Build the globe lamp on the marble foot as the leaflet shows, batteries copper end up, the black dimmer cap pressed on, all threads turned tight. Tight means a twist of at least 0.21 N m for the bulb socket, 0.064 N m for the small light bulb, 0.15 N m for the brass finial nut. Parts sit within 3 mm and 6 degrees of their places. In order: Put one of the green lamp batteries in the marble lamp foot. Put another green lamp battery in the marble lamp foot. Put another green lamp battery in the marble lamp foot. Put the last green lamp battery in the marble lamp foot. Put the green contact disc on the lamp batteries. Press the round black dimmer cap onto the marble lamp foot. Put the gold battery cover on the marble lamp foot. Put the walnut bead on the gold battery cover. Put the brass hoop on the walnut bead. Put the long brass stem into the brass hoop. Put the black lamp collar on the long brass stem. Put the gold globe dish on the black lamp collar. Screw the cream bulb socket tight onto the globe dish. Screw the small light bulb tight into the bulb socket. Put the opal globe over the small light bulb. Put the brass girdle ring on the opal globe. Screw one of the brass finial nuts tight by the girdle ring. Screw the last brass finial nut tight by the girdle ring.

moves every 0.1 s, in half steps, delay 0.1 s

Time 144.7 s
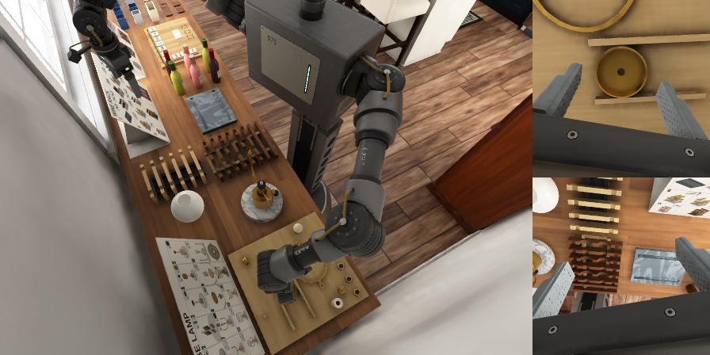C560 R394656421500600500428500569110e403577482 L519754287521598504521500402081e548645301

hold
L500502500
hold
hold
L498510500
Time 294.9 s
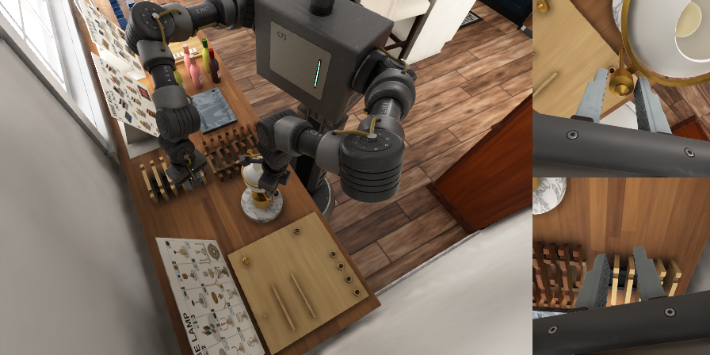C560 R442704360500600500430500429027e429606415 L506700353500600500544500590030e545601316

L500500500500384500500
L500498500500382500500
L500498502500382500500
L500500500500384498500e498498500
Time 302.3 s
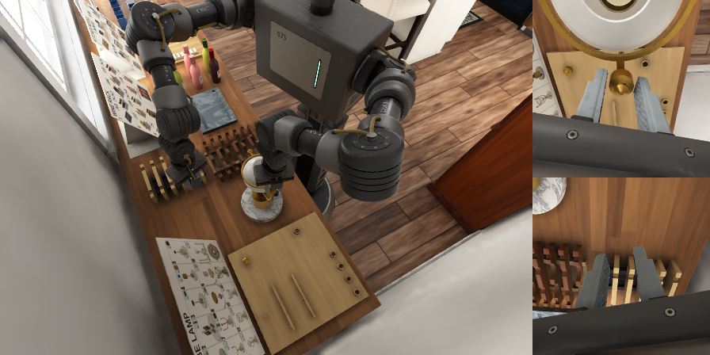C560 R442704360500600500430500429027e429606415 L506700353500600500595500530030e544601316

L500500502500382500500
L500500500500384500500
L500500500500382500500e499498502
L500500500498384500500
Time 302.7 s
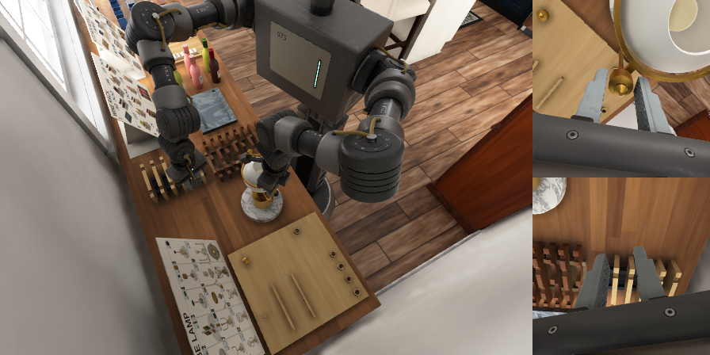C560 R442704361500600500430500429027e429606415 L506700353500600500544500590030e545602315

L500498500500382500500
L500500500500382500500
L500500500500382500500
L500500500500384500500e497500503
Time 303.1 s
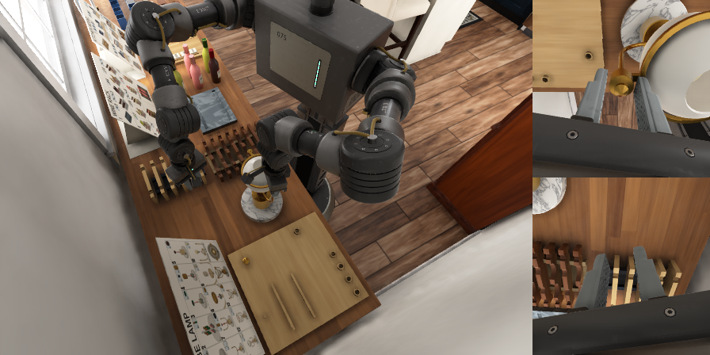C560 R442704361500600500430500429027e429606415 L506700353500600500465500594030e545602315

L500500500500384500500
L500500502500384498500
L500500502500384500500
L500500500500382500500e500500500
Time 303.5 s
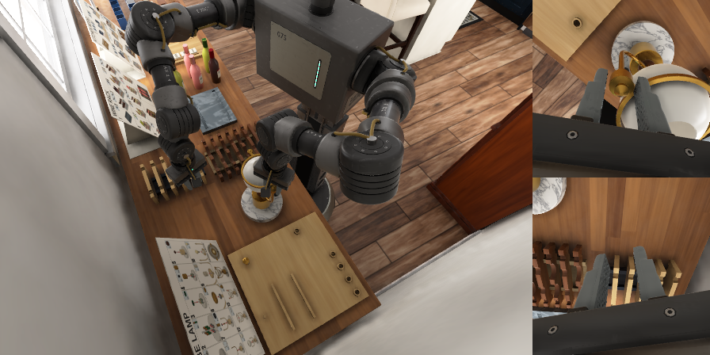C560 R442704360500600500430500429027e429606415 L506700353500600500409500541030e545602315

L502500500500382500500
L500498500500384500500
L500500502500384500500
L500500500500382500500e500502500
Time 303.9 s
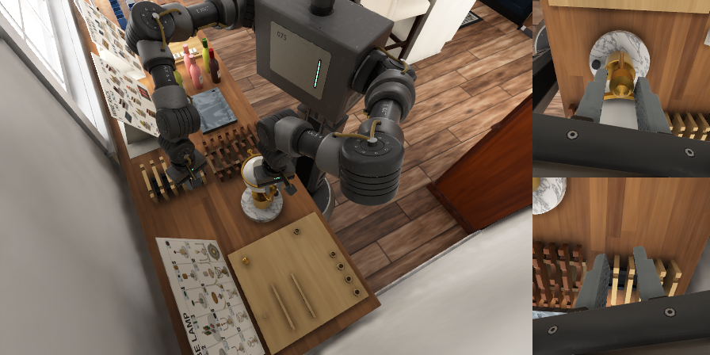C560 R442704360500600500430500429027e429606415 L506700353500600500407500463030e545603315

L500500500500382500500
L500498500500382500500
L500500502500384500500e498500500
L500500500500388500500
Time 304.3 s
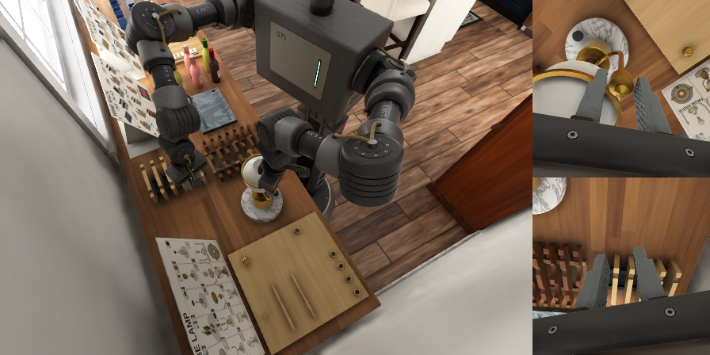C560 R442704360500600500430500429027e429606415 L506700353500600500464500407030e545604315

L500500500500406500500
L500500500500430500500
L500500500500460500500
hold
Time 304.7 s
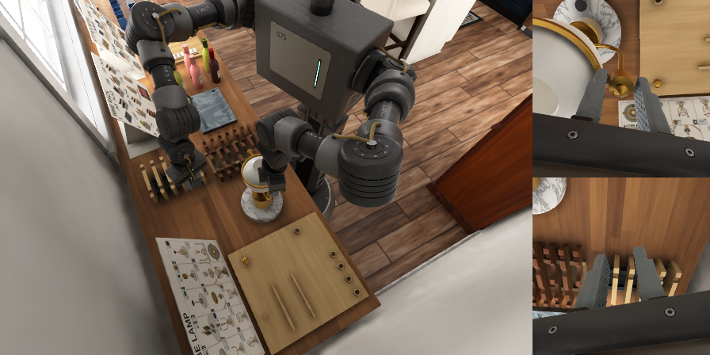C560 R442704360500600500430500429027e429606415 L506700353500600500521500402030e545604314

hold
L500500502500500500470
hold
hold
hold
